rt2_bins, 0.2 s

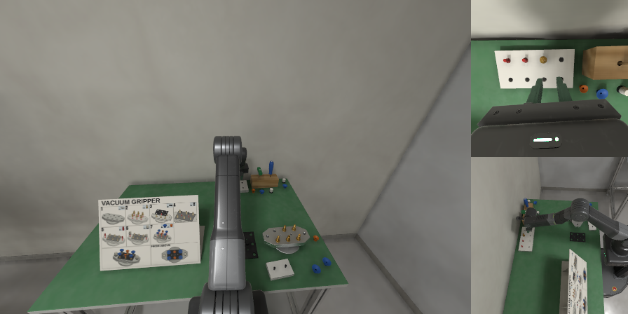R 785 -100 948, 23 2 -97, 7 -100 -1, 28. Base. Camera -76 -8 1601, 87 -7 -49, -8 -100 0

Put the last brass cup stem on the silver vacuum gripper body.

0 148 138 122 127 124 131 191 128 128 128
